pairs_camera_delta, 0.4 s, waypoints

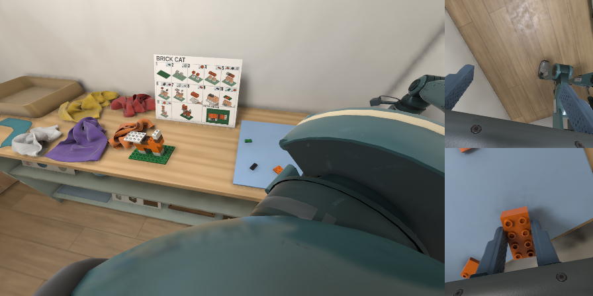R 613 -35 588, 1 70 72, 50 -62 60, 31. L -550 299 44, 0 69 72, 72 -50 48, 110. Base. Head -44 46. Camera 464, 0 -69 -72

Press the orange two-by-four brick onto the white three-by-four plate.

R: position x=-2 y=-6 z=-6 rotation rx=-0.1 ry=+0.0 rz=+0.0 grip=-30 | L: position x=+0 y=+0 z=+0 | base forward=+0 left=+0 turn_left=+0.0 | head pan=+0.1 tilt=+0.0
